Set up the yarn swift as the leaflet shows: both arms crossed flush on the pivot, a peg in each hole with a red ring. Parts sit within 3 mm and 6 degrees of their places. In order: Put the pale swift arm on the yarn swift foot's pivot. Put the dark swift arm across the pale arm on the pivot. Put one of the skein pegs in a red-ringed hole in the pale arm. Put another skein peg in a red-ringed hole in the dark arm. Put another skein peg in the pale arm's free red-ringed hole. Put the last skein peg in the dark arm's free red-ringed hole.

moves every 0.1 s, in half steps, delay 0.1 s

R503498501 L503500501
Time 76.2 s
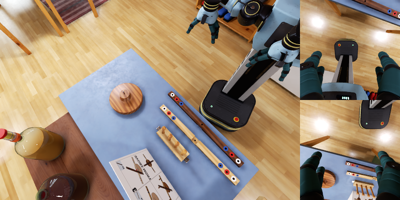C565 R553643406500600500584500445112t519434631i519566631m481566631r481434631e561623473 L610640350500600500416500555112t519566631i519434631m481434631r481566631e676605315

B502498499
B509492497
B518485493
B527477490
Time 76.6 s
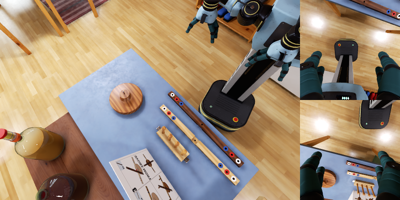C565 R551643406500600500583500445112t519434631i519566631m481566631r481434631e559623473 L608640350500600500417500556112t519566631i519434631m481434631r481566631e673605315

B534470487
L495500498 B540464485
B545460483
B548457482
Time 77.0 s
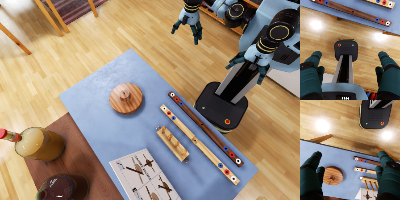C565 R531643406500600500581500441112t519434631i519566631m481566631r481434631e544623472 L585640347500600500419500559112t519566631i519434631m481434631r481566631e652605310

B550455481
B550455481
B548457482
B544460483
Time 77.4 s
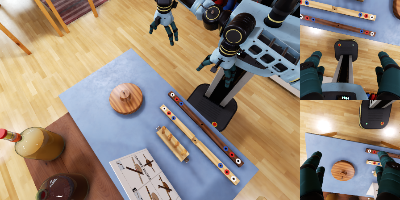C565 R503643406500600500578500437112t519434631i519566631m481566631r481434631e520623473 L554640345501600500423500563112t519566631i519434631m481434631r481566631e619605305

B540464485
B534470487
B526477490
B518485493
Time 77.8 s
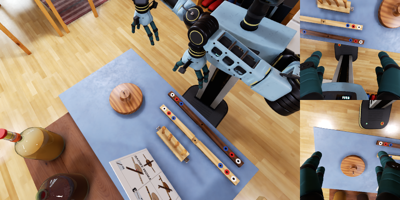C565 R481643409500600500575500434112t519434631i519566631m481566631r481434631e501623474 L530640345501600500425500566112t519566631i519434631m481434631r481566631e593605301

B509493497
hold
hold
hold
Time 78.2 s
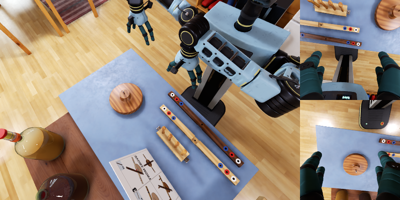C565 R478643409500600500574500433112t519434631i519566631m481566631r481434631e496623474 L526640345500600500426500567112t519566631i519434631m481434631r481566631e585605300

hold
hold
hold
hold
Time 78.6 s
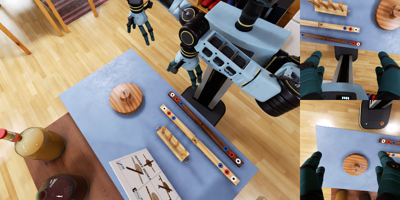C565 R478643409501600500574500433112t519434631i519566631m481566631r481434631e496623474 L525640345501600500426500567112t519566631i519434631m481434631r481566631e585605301

hold
hold
hold
R498512501500506500500t500502500i500498500m500498500r500502500e513486509 L514500488500496500500e516490492
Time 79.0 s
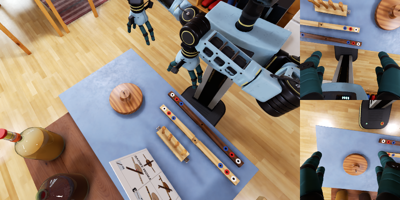C565 R478643409500600500574500433112t519434631i519566631m481566631r481434631e496623474 L526640345500600500426500567112t519566631i519434631m481434631r481566631e585605300

R494526501500514500500t500512500i500488500m500488500r500512500e528472515 L528500475500492500500e535484480
R487548502500526500500e544456521 L550500453500486500500e557486463
R482564500500534500500t500511500i500489500m500489500r500511500e542456517 L569500437500480500500
R476578501501540502500t500511499i500490499m500490499r500510499 L580502422500476500500
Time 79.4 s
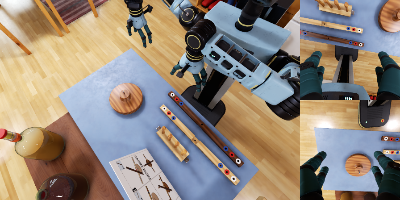C565 R476649409501600500567500426094t519445631i519556632m481556632r481444632e500619476 L531640339500600500422500563112t519566631i519434631m481434631r481566631e590603297

R473584500499544503500t500511500i500489500m500489500r500511500 L585502415500472500500
R476584496499546503500t500511500i500489500m500489500r500511500 L588502412499472498500
R481582489499546503500t500512500i500488500m500488500r500512500 L591502413499472498500
R495578476499546503500t500506500i500489500m500489500r500511500 L591502413499472498500
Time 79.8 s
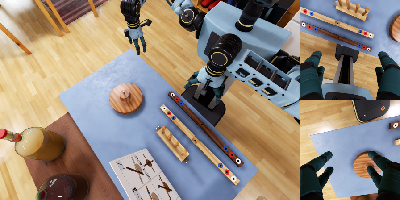C565 R471664408501600500545500411070t519458631i519544631m481544631r481456631e504615477 L545641324499600500413499549112t519566631i519434631m481434631r481566631e607605287

R509574460498546501500t500505500i500496500m500496500r500504500 L591504413501472497500
R531562437500546500500t500503500i500495500m500495500r500505500 L591504410501472497500e606526481
R549552418500544500500t500505499i500494499m500494499r500506499 L591504410499472498500e606526490
R563538402499540503500t500502500i500497500m500497500r500503500 L590502411498472496500
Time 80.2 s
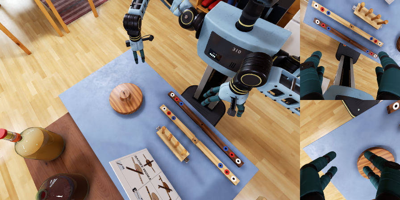C565 R473677400501600501518501402055t519465631i519536631m481536631r481464631e498618474 L561641309499600501406499533112t519566631i519434631m481434631r481566631e626610281

R571530396498536501500t500506499i500492499m500492499r500508499 L589502413498472496500
R576526393498534501500t500499500i500501500m500501500r500499500e420676379 L584502418499474498500
R578524392498534501500e440646360 L579502425499476498500
R579520389498532501500e457596354 L563502442499480498500
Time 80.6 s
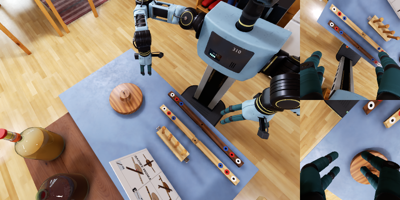C565 R485683382501600500495500400047t519468631i519531631m481531631r481468631e482642459 L576642293499600501402499517112t519566631i519434631m481434631r481566631e644616281

R580520391498532501500e468552359 L545500460499486498500
R578522392498532501500e477520364 L525500479
R577524395498532501500e484498369
R576522393497532499500e492484372
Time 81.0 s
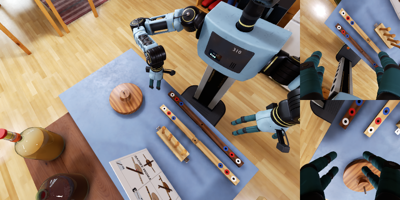C565 R499687362500600501476501403052t519466631i519534631m481534631r481466631e475655433 L583642286500600501400500510112t519566631i519434631m481434631r481566631e652619282

R577522395497532499500e499472377
R575522396497532499500e509466379
R575522396497534499500e524476378
R575522394497534499500e538494383
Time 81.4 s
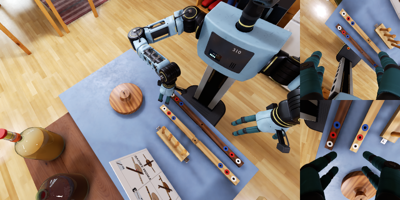C565 R512691343499600501457501410052t519466631i519534631m481534631r481466631e474652410 L583642286500600500400500510112t519566631i519434631m481434631r481566631e652620282

R576524393496534497500e550506388
R575524394496532497500 L501500502
R575524396495532498500
R574528396496532500500
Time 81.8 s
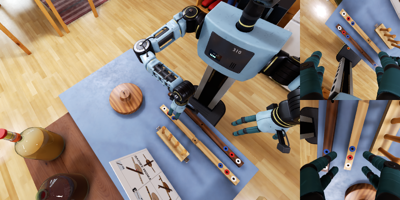C565 R525695323499600502439501421052t519466631i519534631m481534631r481466631e483651388 L583642286500600500400500510112t519566631i519434631m481434631r481566631e652619282

R570536403496530500500
R557554421496524497500
R541570444496518497500
R522570469
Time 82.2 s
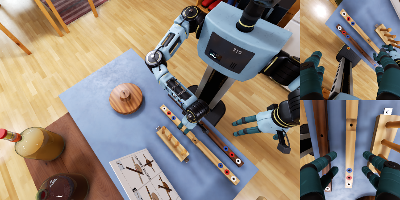C565 R537703307499600502427501432052t519466631i519534631m481534631r481466631e497653373 L583642286500600500400500510112t519566631i519434631m481434631r481566631e652619282

R507558487
R501534497496502497500
R499516503
hold
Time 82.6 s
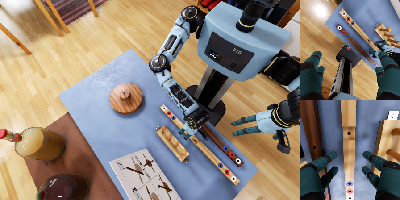C565 R539712304500600501424500434052t519466631i519534631m481534631r481466631e502657370 L583642286500600500400500510112t519566631i519434631m481434631r481566631e652619282

hold
hold
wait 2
R498498505 L498496505
L499496507
